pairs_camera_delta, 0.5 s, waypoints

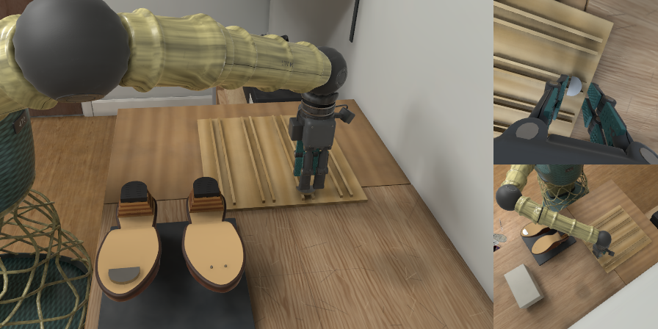R 129 20 1004, -3 82 58, 15 57 -81, 36. Base. Camera 655, 3 -82 -58

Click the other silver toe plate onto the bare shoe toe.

position x=-1 y=+20 z=+16 | base forward=+0 left=+0 turn_left=+0.0
